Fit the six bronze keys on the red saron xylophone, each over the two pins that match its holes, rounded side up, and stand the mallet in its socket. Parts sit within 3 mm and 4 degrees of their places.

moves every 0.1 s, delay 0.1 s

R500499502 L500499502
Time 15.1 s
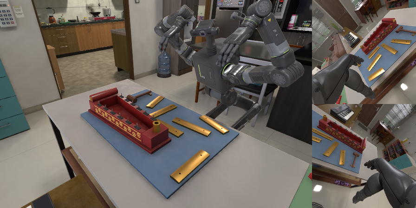C529 R522566536500600500413500451096t515488623i521606624m504606625r487607622l472604602e511544615 L579558450500600500587500549096t515512623i521394624m504394625r487393622l472396602e644572446

R501497502 L501496502
R502491502e499497497 L502491503e501494501
R503484502499500501500e500492496 L503484503499500501500e503487501
R504478503e501485498 L504478503e504481502
R503476503e503481499 L503475503e502478501
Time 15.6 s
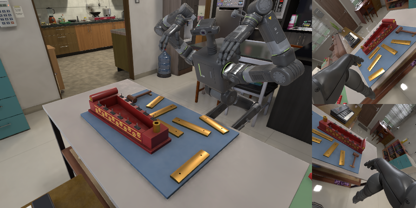C529 R523561536499600500413499451096t515488623i521606624m504606625r487607622l472604602e512541615 L580554451499600500587501549096t515512623i521394624m504394625r487393622l472396602e645567447

R502472502e505478500 L502471502e499475502
R500471501e506478499 L500471502500500500500e497475502
R500475502e505480500 L500475501e498478502
R499477501e505480501 L499477501e500479502
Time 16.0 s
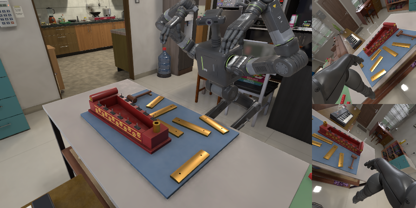C529 R524550537499600500413499451096t515488623i521606624m504606625r487607622l472604602e514532615 L581543451499600500587501549096t515512623i521394624m504394625r487393622l472396602e644557448

R500477502e505479502 L500477501e501479502
R500476502e506478502 L501476502e502478502
R501478502e506478503 L501477502e503478503
R500480501e505480502 L500479501e502479502
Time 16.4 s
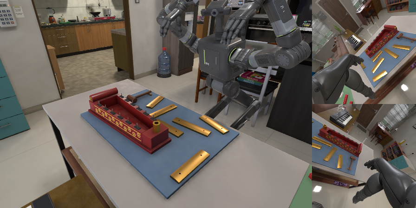C529 R523541537499600500413499451096t515488623i521606624m504606625r487607622l472604602e516523616 L581534451499600500587501549096t515512623i521394624m504394625r487393622l472396602e645548449

R499479501e505480501 L499478501e501480502
R499477501e505479501 L499477501e500478502
R499477501e506478502 L499476502e501478503
R500479501e505480501 L500478501e501480502
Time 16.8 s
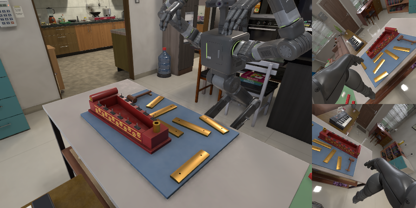C529 R523533537499600500413499451096t515488623i521606624m504606625r487607622l472604602e518515617 L580526451499600500587501549096t515512623i521394624m504394625r487393622l472396602e645539450

R500479501e505480501 L500479501e500481502
R500480501e504481501 L499480501e499482502
R499480501e504481501 L499480501e498481502
R499480501e504481500 L499479501e498481502
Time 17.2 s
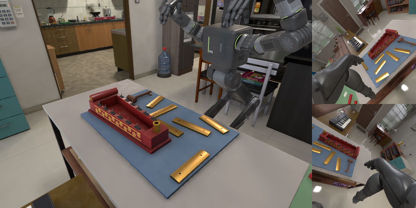C529 R523526536499600500413499452096t515488623i521606624m504606625r487607622l472604602e520509617 L580518451499600500587501549096t515512623i521394624m504394625r487393622l472396602e645533451

R500479501e504481500 L499479501e498481502
R500481501e503482500 L499480501e499482502
R499482501500500500500e502482500 L499481501500500499500e500482501
R499485501e501483501 L499485501e503482501
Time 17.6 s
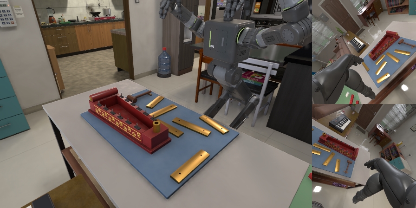C529 R523518536499600500413499451096t515488623i521606624m504606625r487607622l472604602e521502617 L580511451499600500587501549096t515512623i521394624m504394625r487393622l472396602e644526451

R499490501e500488500 L499490501e504488500
R499496501500500499500
hold
hold
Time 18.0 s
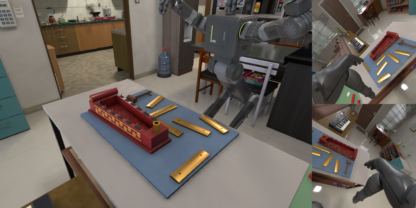C529 R522514536500600500413500451096t515488623i521606624m504606625r487607622l472604602e521497618 L579507450500600500587500549096t515512623i521394624m504394625r487393622l472396602e645521452

hold
hold
hold
B500502497
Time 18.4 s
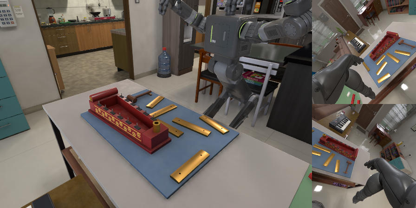C529 R522514536500600500413500451096t515488623i521606624m504606625r487607622l472604602e521497618 L579507450500600500587500549096t515512623i521394624m504394625r487393622l472396602e645521452

B500507490
B501515478
B502524465
B503532454
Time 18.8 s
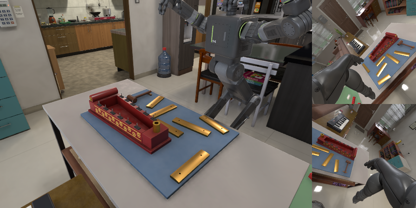C529 R522514538500600500410500456096t515488623i521606624m504606625r487607622l472604602e525497618 L574506449500600499590500544096t515512623i521394624m504394625r487393622l472396602e639521446

B504539445
B505544437
B506548430
B507553423
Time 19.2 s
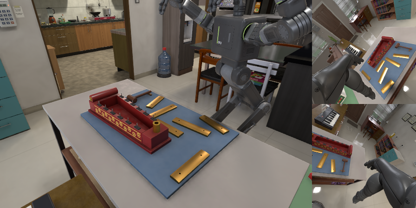C529 R522514538500600500404500473096t515488623i521606624m504606625r487607622l472604602e540497618 L558507442500600500596500527096t515512623i521394624m504394625r487393622l472396602e621521428

B507554420
B507556418
B507555419
B507555420
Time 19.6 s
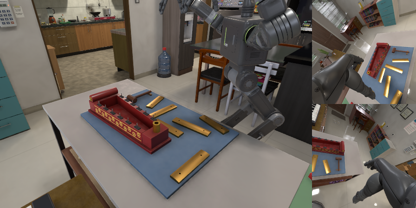C529 R522514540500600500400500493096t515488623i521606624m504606625r487607622l472604602e553497615 L537507438500600500600500507096t515512623i521394624m504394625r487393622l472396602e601521414

B507551426
L499498503500500500500 B506547432
B505542438
B503536447
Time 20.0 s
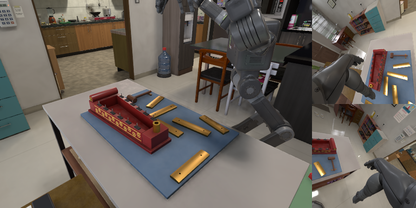C529 R522514542500600500401500515096t515488623i521606624m504606625r487607622l472604602e569497609 L515507439500600500599500486096t515512623i521394624m504394625r487393622l472396602e571521402

B503530457
B502522468
B501514479
B500506491
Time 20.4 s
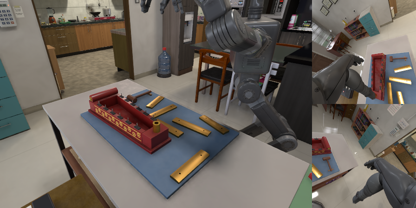C529 R522514543500600500403500526096t515488623i521606624m504606625r487607622l472604602e578497604 L504507442500600500597500474096t515512623i521394624m504394625r487393622l472396602e552521398

hold
L503498502
hold
hold
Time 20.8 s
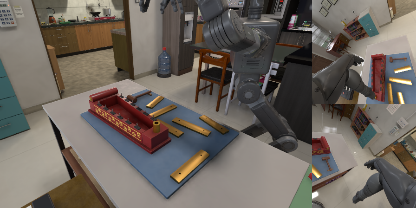C529 R523514544500600500404500527096t515488623i521606624m504606625r487607622l472604602e580497603 L503506443500600500596500473096t515512623i521394624m504394625r487393622l472396602e550521398

hold
hold
hold
hold
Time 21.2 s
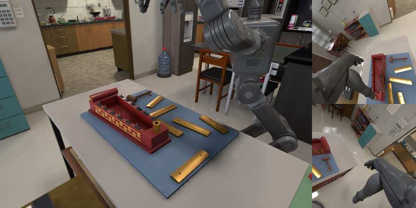C529 R523514543500600500404500527096t515488623i521606624m504606625r487607622l472604602e579497602 L503507442500600500596500473096t515512623i521394624m504394625r487393622l472396602e551521398

hold
Lr500502500
L501499500i501500500m501500500r500520501l501508504
Li502500500r501551487l503537506
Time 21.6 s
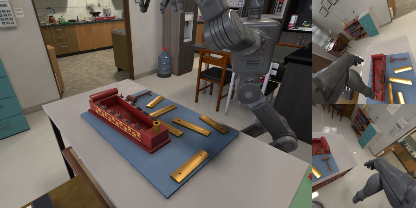C529 R523514544500600500404500527096t515488623i521606624m504606625r487607622l472604602e579497603 L503507443500600500596500473096t515512623i521394624m504394625r487400622l472398603e551521398

Li502500500m502500500r502561457l507560486
Lr502539448l506551460
Lr502513465l507523456
Lr501501488l501504475
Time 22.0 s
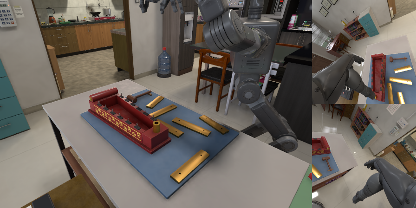C529 R523514544500600500404500527096t515488623i521606624m504606625r487607622l472604602e579497603 L503507443500600500596500473096t515512623i523394624m506394625r490460575l480461578e551521398

Lr500500498
L502500501500501500500t500498501i500506501m500503500r500499496l500500495
L506506500500504500500t500492501i500511501m500508500e507504492
L511514499500509500500t500489501i500514500m500512500e515509484
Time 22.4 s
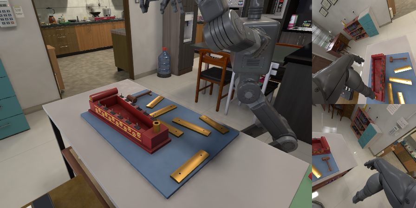C529 R523514544500600500404500527096t515488623i521606624m504606625r487607622l472604602e579497603 L504508443500600500596500471095t515509624i523401625m506398625r490460567l479461560e551521397

L516524497500515500500t500487501i501512500m500512500e520518478
L520530496500519500500t500488500i501512500m500512500e524522476
L522533496500521500500t500488500i500513500m500512500
L522534497500521500500t500489500i500505500m500512500
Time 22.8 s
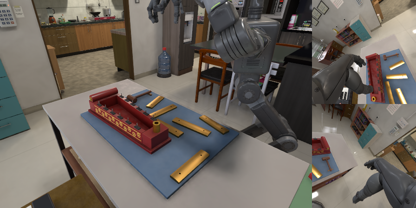C529 R523514544500600500404500527096t515488623i521606624m504606625r487607622l472604602e579497603 L509517441500600500588500453066t515495625i524416625m506412625r490460566l479461559e558527390

L522534498501522500500t500496500i500504500m500505500
L522533498501522500500t500497500i500502500m500505500
L522534497500522500500t500497500
L522534496500521500500t500496500
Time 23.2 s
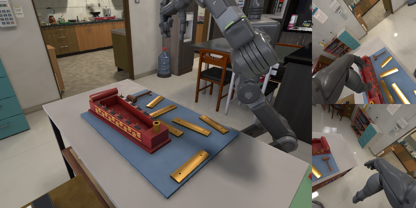C529 R523514544500600500404500527096t515488623i521606624m504606625r487607622l472604602e579497603 L519533440500600500567500426050t515487625i524422625m506422625r490460566l479461559e573537380

L521534496500521499500i500502500m500502500
L521533497500521499500t500491499i500506500m500505499r500500498l500499498
L521534497500521500500t500499500i500500501m501500500r499500500l500499500
L521534497500522500500i500498500m500498500r500500501l500500501
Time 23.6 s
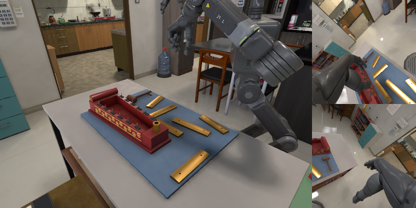C529 R523514544500600500404500527096t515488623i521606624m504606625r487607622l472604602e579497603 L526545438500600500547500411040t515480624i524426625m506425625r490460565l479461558e583539376

L521534497500522500500
L521534497500522500500
L521534497500521500500
L521534497500521500500
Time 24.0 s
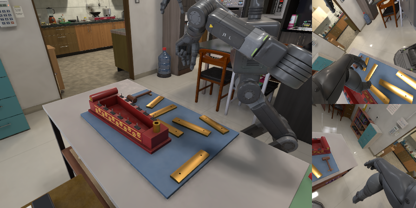C529 R523514544500600500404500527096t515488623i521606624m504606625r487607622l472604602e579497603 L534559436500600500518500402045t515483625i524423625m506423625r490460566l479461560e594540374

L521534497500522500500
L521534497500522500500
L521534497500521499500
L521534497500521500500
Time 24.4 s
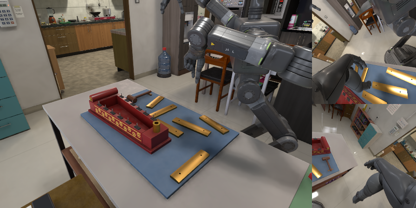C529 R523514544500600500404500527096t515488623i521606624m504606625r487607622l472604602e579497603 L543574435500600500489500401045t515483625i524423625m506423625r490460566l479461560e600540373

L520533497500521500500
L520534497500522500500
L521534497500522500500
L521533497500521500500
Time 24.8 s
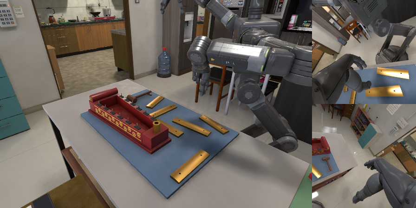C529 R523514544500600500404500527096t515488623i521606624m504606625r487607622l472604602e579497603 L551588433500600500460501408045t515483625i524423625m506423625r490460566l479461560e603539373

L521533497499521500500
L521534497499522500500e495502500
L520534497500522500500
L520534497500521500500
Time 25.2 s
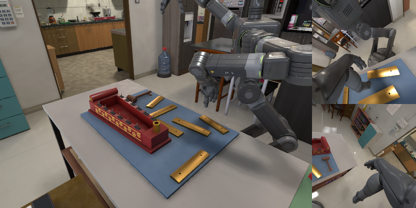C529 R523514544500600500404500527096t515488623i521606624m504606625r487607622l472604602e579497603 L559602432500600500435500424045t515483625i524423625m506423625r490460566l479461560e602539373

L518533498500520500500
L516531498500518500500
L511526499500513500500
L506519500500507500500
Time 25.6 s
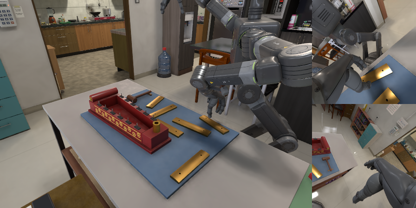C529 R523514544500600500404500527096t515488623i521606624m504606625r487607622l472604602e579497603 L567616430500600500416500445045t515483625i524423625m506423625r490460566l479461560e597539374

L502510500500503500500
hold
L500499501
hold
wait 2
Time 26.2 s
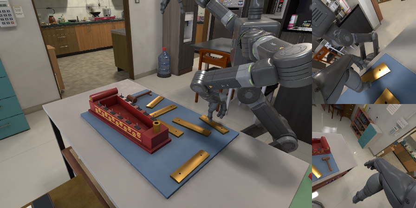C529 R523514544500600500404500527096t515488623i521606624m504606625r487607622l472604602e579497603 L567619430500600501415500448045t515483625i524423625m506423625r490460566l479461560e595540374

hold
L500498502
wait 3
L499506501
L499514501499500500500
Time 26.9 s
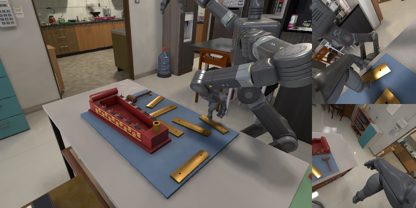C529 R523514544500600500404500527096t515488623i521606624m504606625r487607622l472604602e579497603 L567619430500600501415500448045t515483625i524423625m506423625r490460566l479461560e595540374

L499518501
L499515501
L500511501
L500508501
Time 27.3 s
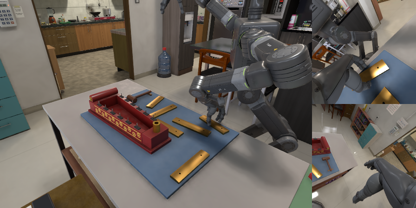C529 R523514544500600500404500527096t515488623i521606624m504606625r487607622l472604602e579497603 L567626430500600500415500448045t515483625i524423625m506423625r490460566l479461560e591541374

L500504501
L500501501
hold
hold
Lt500494500i500505500m500505500
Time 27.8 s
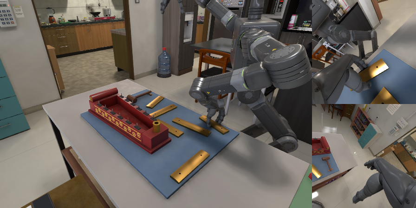C529 R523514544500600500404500527096t515488623i521606624m504606625r487607622l472604602e579497602 L567627431500600500415500448045t515483624i524423625m506423625r490460566l479461560e590541375

L500500501t500488500i500511500m500511500
Li500511500m500511500
L500500501t501482496i499507498m500505498r500500498l500500499
Lt503466489i498512496m500511495r500500497l501500497
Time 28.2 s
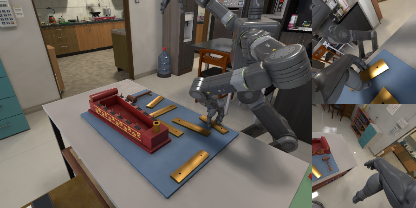C529 R523514544500600500404500527096t515488623i521606624m504606625r487607622l472604602e579497602 L567627430500600499415499448036t515481625i524430626m506430625r490460566l479461560e590541375

Lt504455480i497518493m499517491
Lt504457482i498519494r500500497l501499497
L502497502t505456481i498523493m499521492r500500497
L500488502501499499500r500500497l500500498
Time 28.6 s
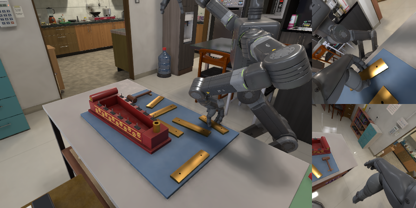C529 R523514543500600500404500527096t515488623i521606624m504606625r487607622l472604602e579497602 L566627430500600499415499448033t515477624i523430625m505430624r490460562l479460556e590541375

L496477501501497499500r500500497l500500498
L486469499500490500500t504459483i497522493m500520492l500500498
L478467498500483500500t503461485i497520494m500519493r500499497l500499498
L471470497500480500500t503464486i497519494m499517493l500499498
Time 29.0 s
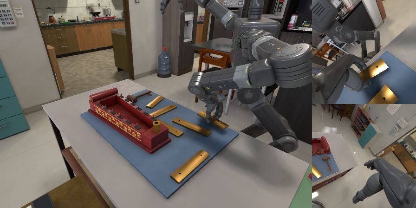C529 R523514544500600500404500527096t515488623i521606624m504606625r487607622l472604602e579497603 L563619430500600500420500440033t515477625i524430625m506429625r491460559l479460554e593540374

L468473497500479500500t503466488i498518495r499499498
L466476497500479500500t503467488i498517495m499516494l500499499e499504500
L466477497500479500500r499499499l500499499e498506500
L466477498500479500500t503467489
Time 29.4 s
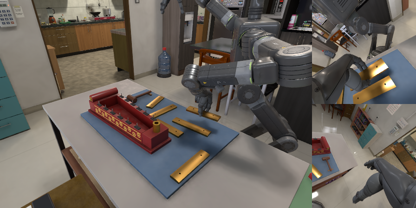C529 R523514543500600500404500527096t515488623i521606624m504606625r487607622l472604602e579497603 L550609428501600500440501420033t515477624i523429625m505429625r490459557l478459552e595540374

L467478497499479500500t503466488i499518495r500499499
L466477497499479501500t503464486i499519494m500517493r500499499
L465478497500479501500
L465480497500480501500
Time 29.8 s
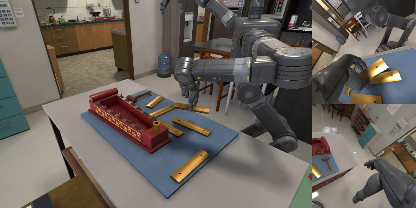C529 R523514544500600500404500527096t515488623i521606624m504606625r487607622l472604602e579497603 L537601427501600500466500406033t515477624i524430625m506429625r490457556l478458551e593541374

L464483497500480500500
L463487497500479500500
L461490497500479501500
L461493496499479501500
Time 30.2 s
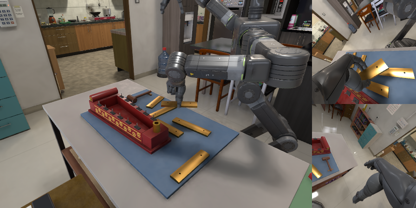C529 R523514543500600500404500527096t515488623i521606624m504606625r487607622l472604602e579497603 L520596425501600501497501400033t515477624i524430625m506429625r490457556l478458551e587541375

L461495496499479501500
L462497496500479500500
L462497497500480500500
L461497496500479501500
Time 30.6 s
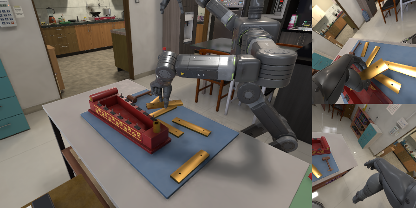C529 R523514544500600500404500527096t515488623i521606624m504606625r487607622l472604602e579497603 L504595423501600501526500403033t515477624i524430625m506429625r490457556l478458551e580542377

L461497497499479501500
L461497496499479501500
L462498497500480501500
L465501496500480501500
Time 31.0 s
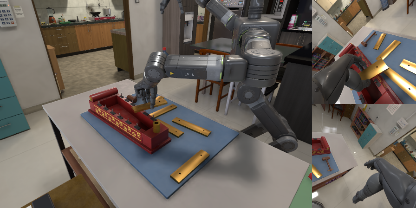C529 R523514544500600500404500527096t515488623i521606624m504606625r487607622l472604602e579497603 L488595422501600501552500415033t515477624i524430625m506429625r490457556l478458551e572543380

L470505497500482501500
L480508498499488501500
L491510500499493501500
L499507500
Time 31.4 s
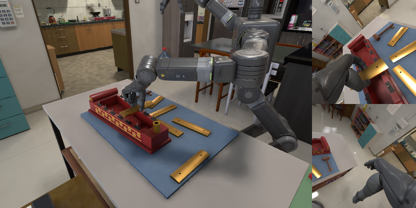C529 R522514544500600500404500527096t515488623i521606624m504606625r487607622l472604602e579497603 L478599420500600500567500426033t515477624i524430625m506429625r490457556l478458551e567544383

hold
hold
L501496501500500500500
Lt505464487m500518493
